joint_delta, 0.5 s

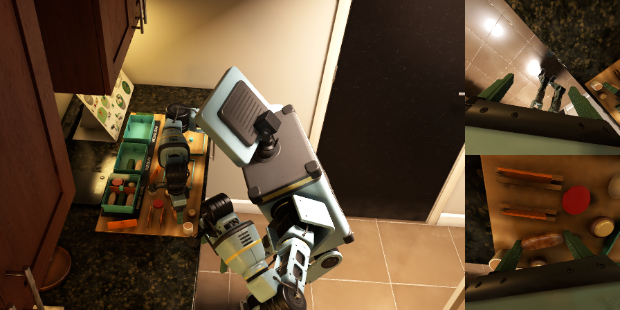R joints 121 19 -89 108 -87 91 81, 426 -24 22, 0 1 -100, 14 -99 -1, 82. L joints 145 69 -77 125 121 -114 83, 343 318 208, 0 0 -100, 35 -94 0, 110. Torso joints 390. Base. Camera 518 1207 1446, -17 -72 -67, -98 18 6

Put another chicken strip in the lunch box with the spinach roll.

R500500500500500500500498 B500500500
